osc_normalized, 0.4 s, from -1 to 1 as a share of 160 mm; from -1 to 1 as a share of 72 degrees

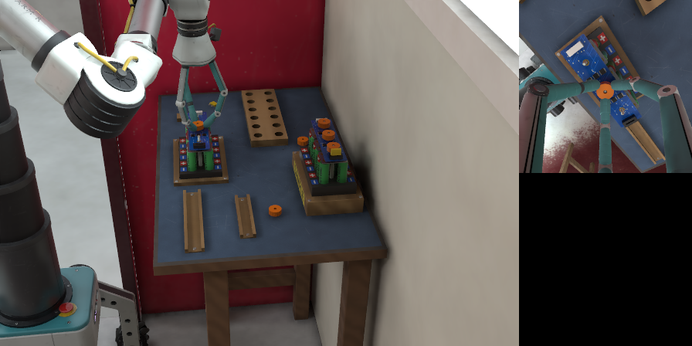R 436 -31 98, 0 0 -100, 41 -91 0, 19, tips 0 -15 199, 13 8 199, -15 8 199. Camera 410 -1320 804, 10 83 -55, 99 -12 -1

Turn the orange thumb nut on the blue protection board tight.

[0.001, 0.000, 0.001, 0.003, -0.007, 0.316, 0.74, 0.000, -0.080, 0.024, 0.121, 0.032, 0.038, -0.111, 0.070, 0.045]
